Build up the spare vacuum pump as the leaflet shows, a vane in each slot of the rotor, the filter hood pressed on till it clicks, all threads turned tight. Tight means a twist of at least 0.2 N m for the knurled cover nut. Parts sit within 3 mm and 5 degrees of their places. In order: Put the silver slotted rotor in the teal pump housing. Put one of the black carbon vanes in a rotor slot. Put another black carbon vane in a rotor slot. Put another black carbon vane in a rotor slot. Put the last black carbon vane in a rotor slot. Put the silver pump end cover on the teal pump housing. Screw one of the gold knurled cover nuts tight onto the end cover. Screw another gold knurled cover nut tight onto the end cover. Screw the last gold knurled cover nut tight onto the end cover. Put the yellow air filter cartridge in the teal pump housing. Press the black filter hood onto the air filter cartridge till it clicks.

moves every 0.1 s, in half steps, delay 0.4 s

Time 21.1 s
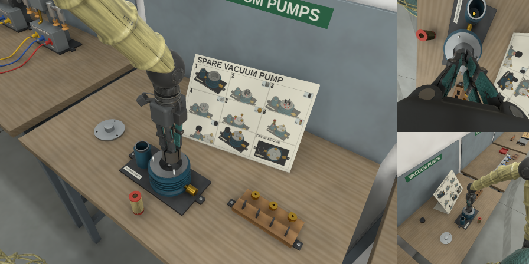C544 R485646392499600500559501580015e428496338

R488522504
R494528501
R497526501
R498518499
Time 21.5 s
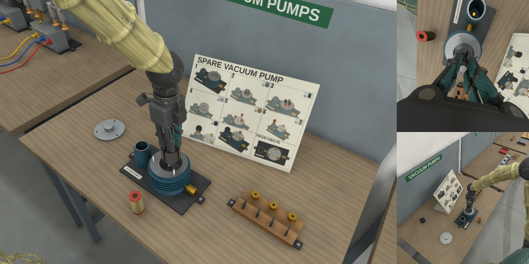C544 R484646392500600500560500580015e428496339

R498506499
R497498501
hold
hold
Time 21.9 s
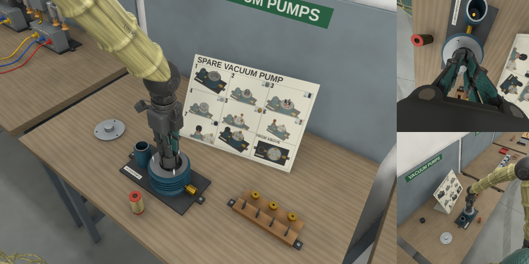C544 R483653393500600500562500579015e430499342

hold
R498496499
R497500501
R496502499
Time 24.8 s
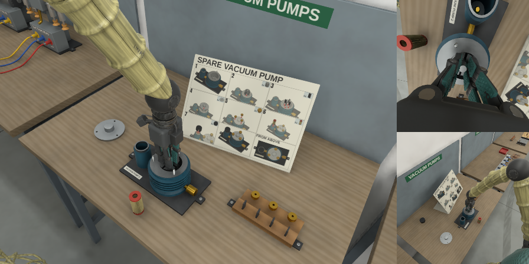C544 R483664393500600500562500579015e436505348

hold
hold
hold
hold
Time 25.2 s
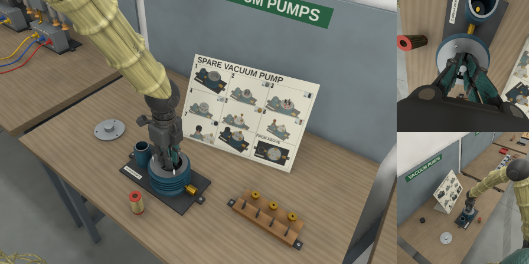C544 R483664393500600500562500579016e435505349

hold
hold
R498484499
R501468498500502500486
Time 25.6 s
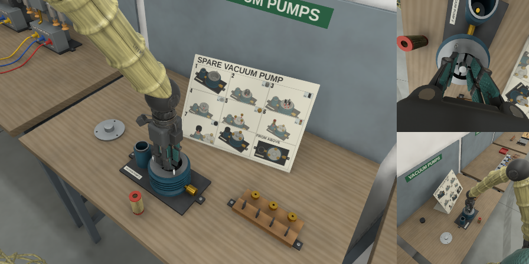C544 R482664393500600500561500579029e436505349

R509456494501512498500
R519456489500524500500
R534468482500534500500
R545484477500538500500
R550492473500538500500
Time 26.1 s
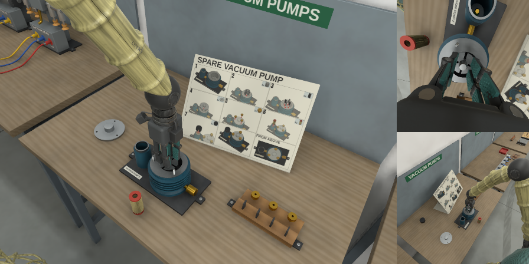C544 R483661393500600500562500579026e434503347

R550496473500538500500
R547498474500538500500e514510505
R548500475498538499500e516510506
R550502473498538499500e516512508
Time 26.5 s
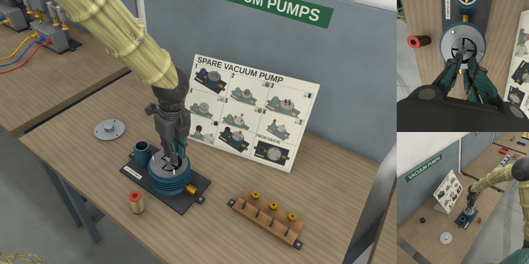C544 R488654389500600500576500565015e431500345

R550506473501538498500e517514511
R550508473501538498500e517516511
R550508473498538499500e518518512
R548508475498538499500e520520513
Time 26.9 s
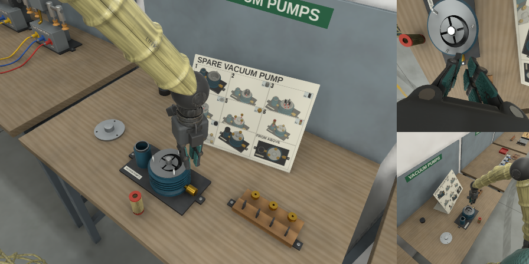C544 R500654383499600500593501537015e434502345

R547510474500538500500e520520513
R547512474501538498500
R547516474501538498500
R548518475498538499500
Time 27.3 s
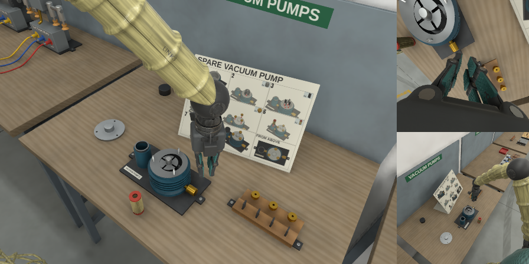C544 R511655377500600500600500509015e438506347

R546520475498536499500
R543524479501536498500
R541530479501538498500
R535538480500536500500
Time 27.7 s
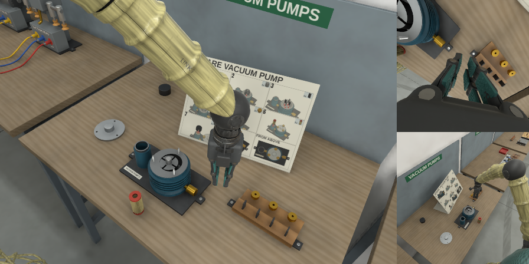C544 R522658371500600501598501480015e444511350

R527542485498530499500
R516540491498518499500
R507528497
R501514498
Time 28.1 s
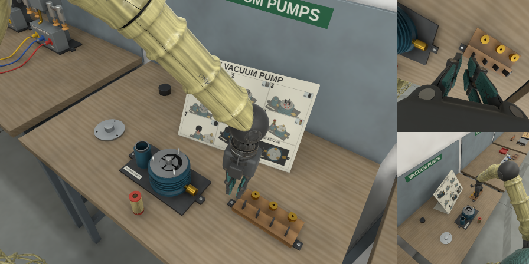C544 R531663366500600501590500456015e450518354

R498504499501500498500
hold
hold
hold
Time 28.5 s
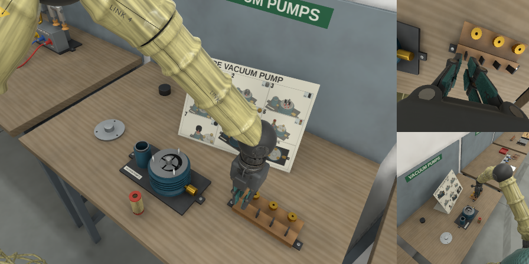C544 R536672363499600500580500440015e455525357

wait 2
R499510497500502500500
R499520494500504500500
R499524494e516512494
R499520497
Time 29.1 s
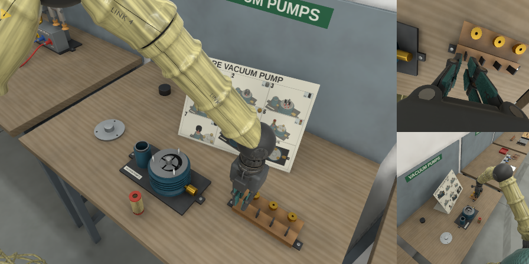C544 R536673363500600500580500440015e455525357

R498510499
hold
hold
R500498500500500500484
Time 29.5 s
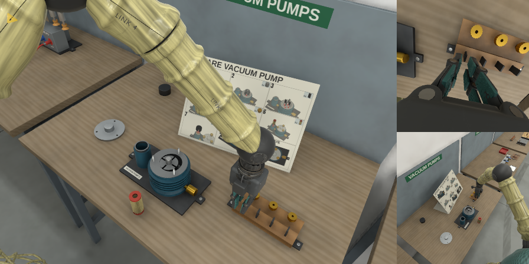C544 R536676362500600500579500439015e457527357

hold
hold
hold
hold
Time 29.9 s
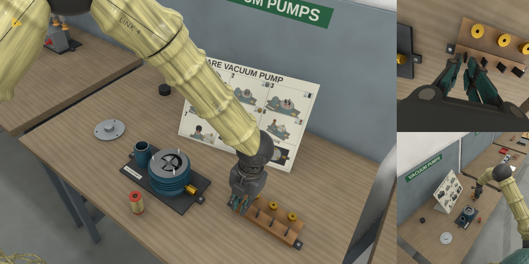C544 R536678362500600500579500439015e458528357

hold
R498484499
R497468501
R496448502
R488434504
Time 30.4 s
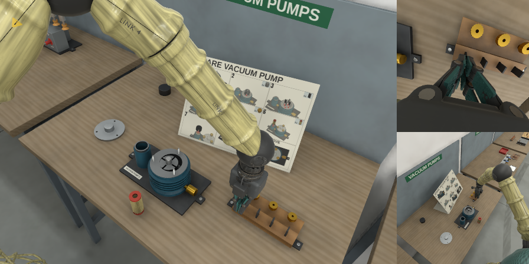C544 R536678362500600500579500439003e458528356

R471422511
R452418518
R433426525
R418438529e418448507
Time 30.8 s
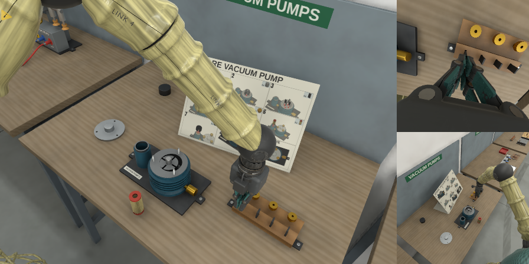C544 R536673362500600500579500439003e455524356

R410452533499498502500e418452507
R407462534
R406472536
R402480538
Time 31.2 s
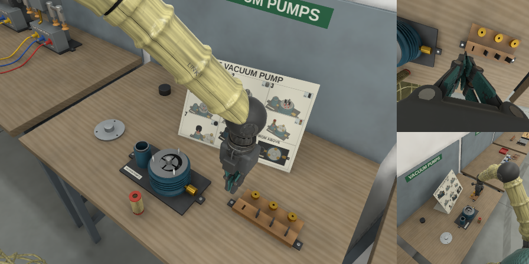C544 R527655366500600500579500439003e440512357

R401488537
R401496537
R406510536e437488511
R416522532500498500500e454494510
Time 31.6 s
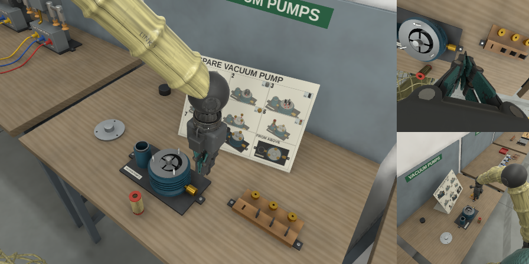C544 R509647372500600500580500440003e422503360

R439532522
R467536514
R487530505
R494518501
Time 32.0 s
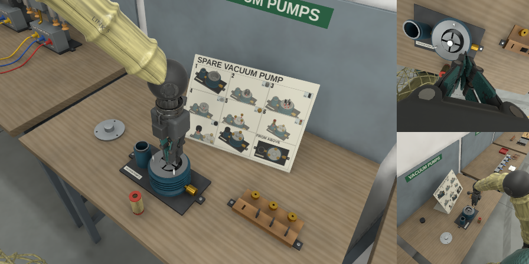C544 R488645380500600500580500440003e405499363

R497508501
hold
R500502500
hold
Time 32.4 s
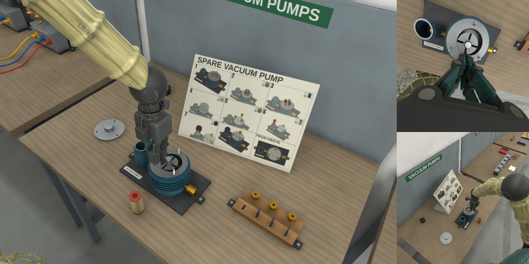C544 R477652385500600500580500440003e403500366

R500500500
hold
hold
hold
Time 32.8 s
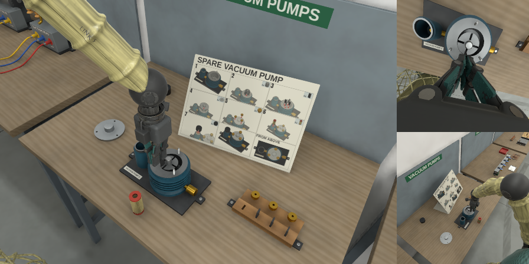C544 R476653385500600500580500440003e404501366

hold
hold
hold
R503502502500502500500
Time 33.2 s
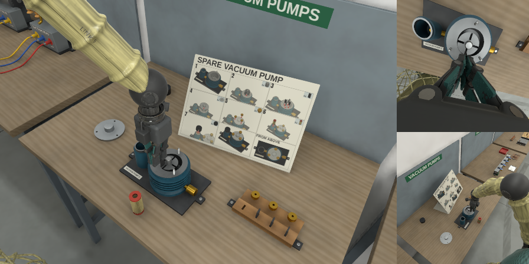C544 R476653385500600500580500440003e404501366

R505504503
R503508502500502500500
R500510500
R499510502
R499510502
R498512499
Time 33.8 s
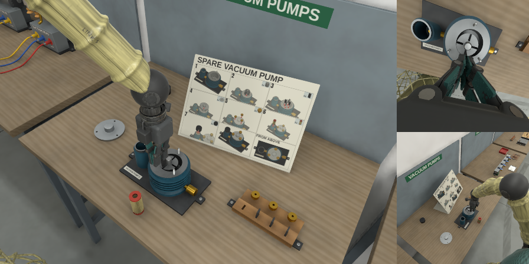C544 R477654385500600500580500440003e404501367

R498512499
R500512500
R500510500
R500510500
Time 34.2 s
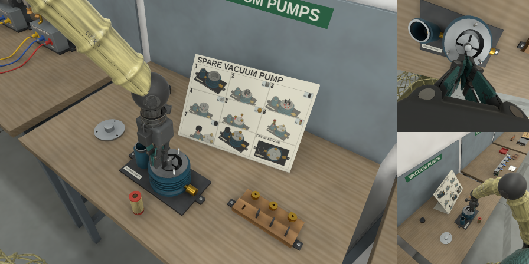C544 R477656385500600500579500439003e406502368

R500510500
R500510500
R498510499
R498512499
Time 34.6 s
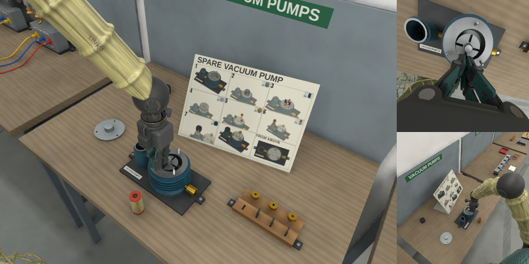C544 R477659385500600500579500439003e408504369

R500510500
R500510500
R499510502
R499510502
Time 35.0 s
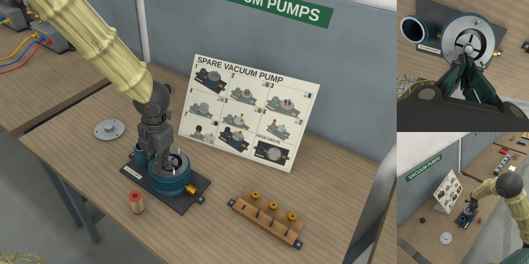C544 R477662385500600500579500439003e410505369

R500508500
R498510499
R498510499
hold
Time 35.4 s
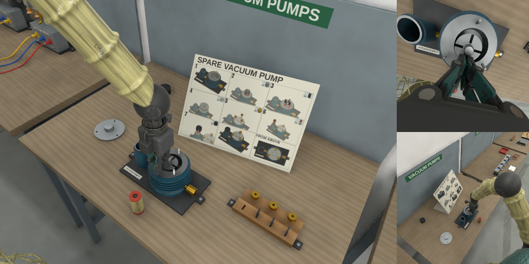C544 R477664385500600500579500439003e411506370

R500500500
hold
hold
hold
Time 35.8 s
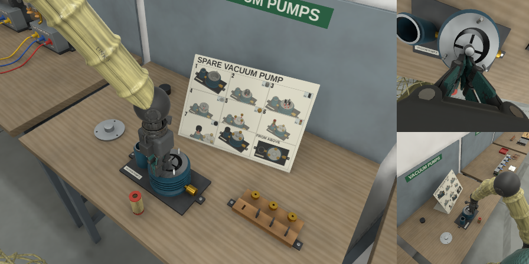C544 R477665385500600500579500439003e413507370

hold
hold
R500500500500500500510
R499500502500500500505
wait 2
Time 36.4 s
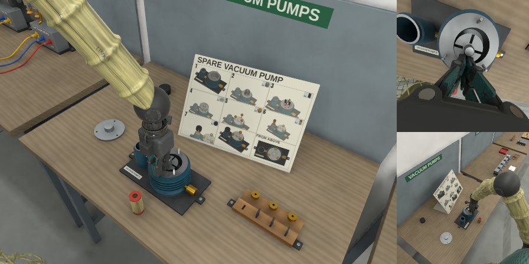C544 R477665385500600500579500439003e413507370

hold
R500502500
hold
hold
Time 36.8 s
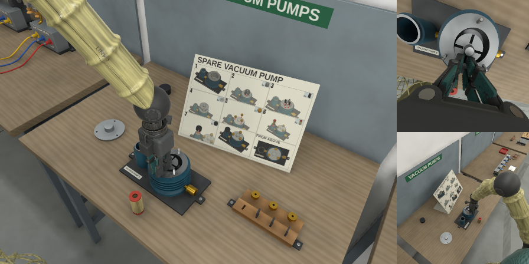C544 R477665385500600500579500439011e413507370

R500490500
R500476500
R501460498
R511450495500500500505
R538454482
R568466471
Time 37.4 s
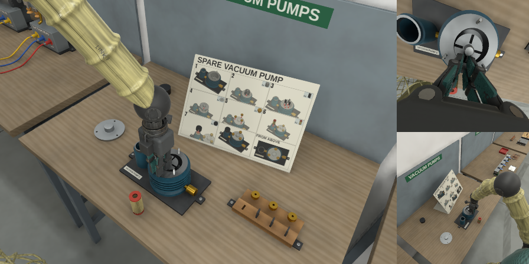C544 R477664385500600500579500439011e412506370

R588482463
R595492460
R596498458e574516475
R595504460
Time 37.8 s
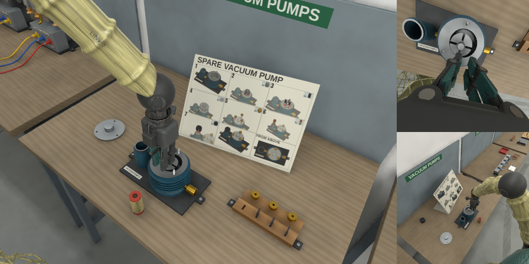C544 R483654382500600500579500439016e408503367

R596510458500498500500
R596514458
R595518460
R592524461
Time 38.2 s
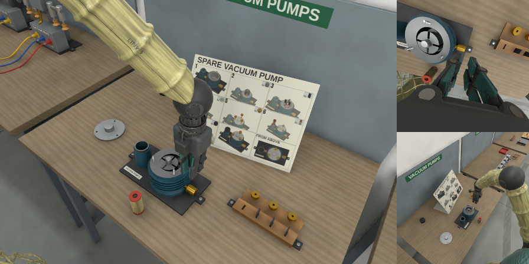C544 R503653374499600500579501439016e421505362

R589530461
R584536465e573544474
R571544470
R554546476
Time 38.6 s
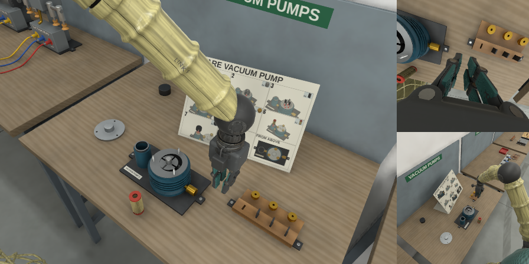C544 R524656364499600500580501440016e438511358

R533542486
R516536494
R504524498
R498514499
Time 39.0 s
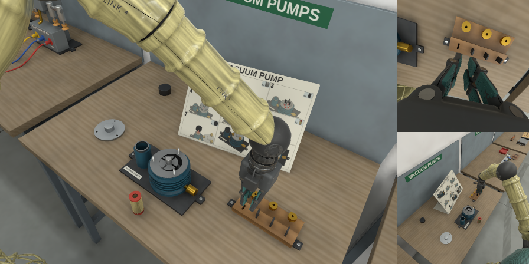C544 R542665357499600500580501440016e454521353

R499506502501498498500
hold
hold
hold
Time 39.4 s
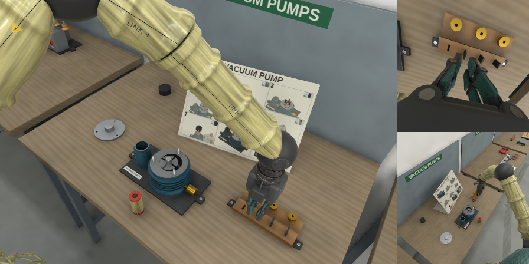C544 R545672355499600500580501440016e461528352

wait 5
R497510501500502500500
R497522498500504500500
R498524499500504500500
R498520499
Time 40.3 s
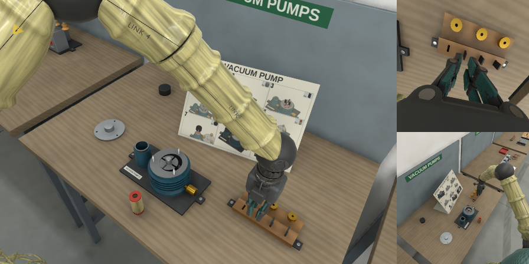C544 R545673355500600500580500440016e461528352

R497510501
R497502501
hold
R498498499500500500484
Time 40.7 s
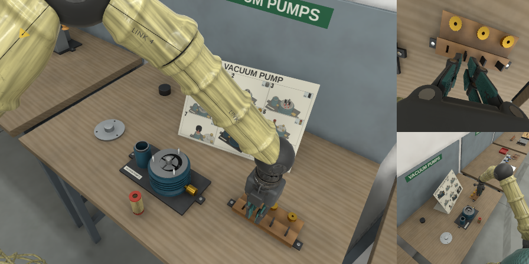C544 R545676355500600500579500439016e463530353

hold
R500500500
hold
hold
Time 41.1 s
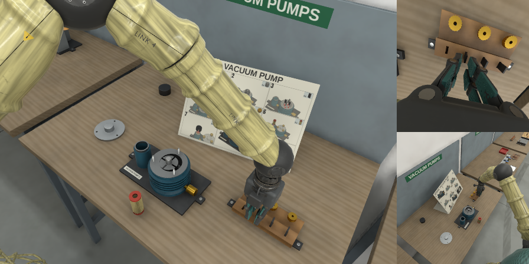C544 R545678355500600500579500439016e463531353

hold
hold
hold
R499484502
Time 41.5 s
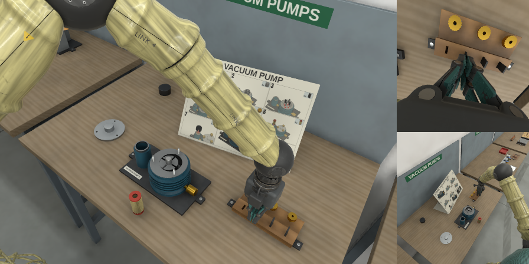C544 R545678355500600500579500439003e464531353

R497466501500498500500
R497452501498490499500
R493444503498480499500
R488442507500470500500
R482446509500466500500
R474452514500464500500e475460473
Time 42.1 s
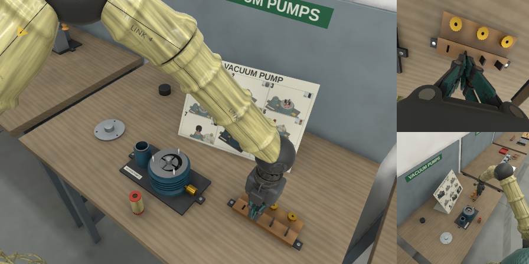C544 R545674355500600500580500440003e462529352

R465458520499462502500
R461464522499462502500
R458468523500464500500
R454472525500464500500
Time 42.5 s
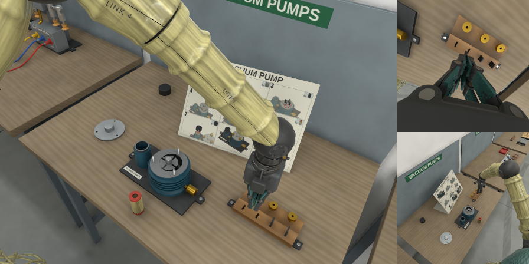C544 R542662357501600500591500459003e456521349

R453476526499464502500
R452480528499464502500
R452484528502464501500
R450486527502462501500
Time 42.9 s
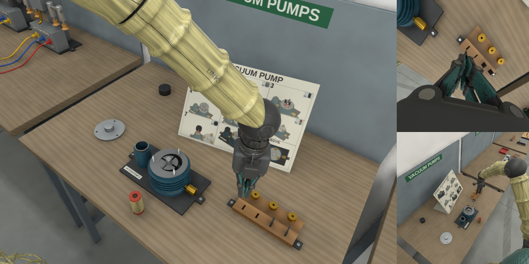C544 R534654362501600500599499487003e450513345

R450488527499462502500e481478482
R451490530499464502500
R451492530500464500500
R449494529500464500500
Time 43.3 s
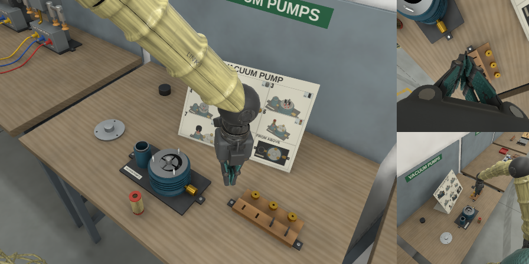C544 R523650368500600500599500515003e443507342

R448494527502464501500
R450498527501464503500
R452500528499464502500
R449504529500464500500
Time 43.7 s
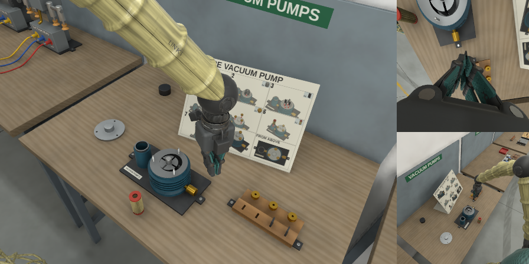C544 R513648374500600500591500542003e439502339

R449506529500464500500
R452512525500468500500e500498493
R458518523502476501500e504502498
R473520515501486503500e506506506
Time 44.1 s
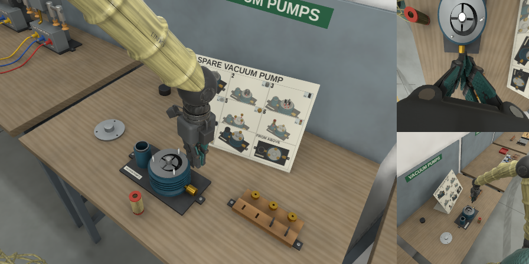C544 R502648380500600500576500565003e435500338

R486518510e506508509
R495512504500500500500e507506504
Re503502502
R498500499
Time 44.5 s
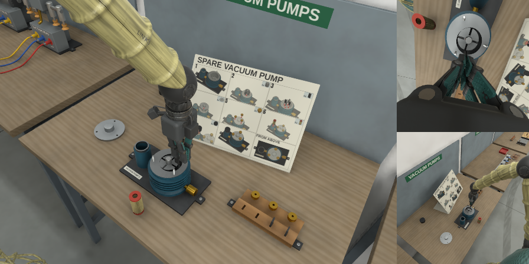C544 R493651385500600500561500579003e434499338

hold
R499500502
hold
hold
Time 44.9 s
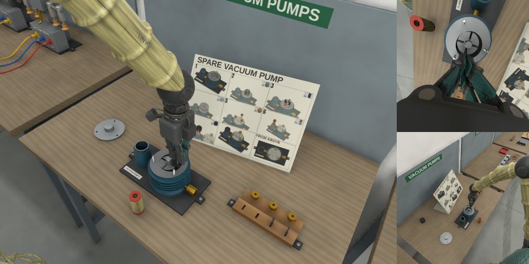C544 R491653386500600500560500580003e435500339

hold
hold
R499500502
R496502502500502500500
R496506502
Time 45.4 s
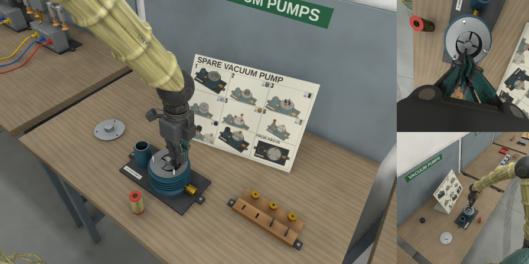C544 R491653386500600500560500580003e435500339

R496510502
R499512502
R500510500
R500510500
R497510501
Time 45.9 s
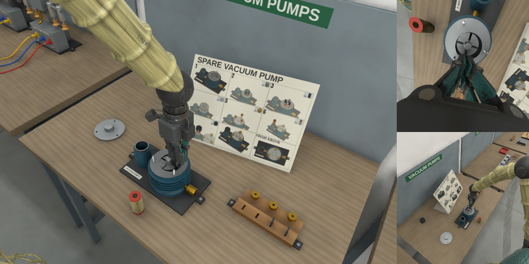C544 R490654387500600500561500580003e435500340

R497512501
R497512501
R499510502
R499510502
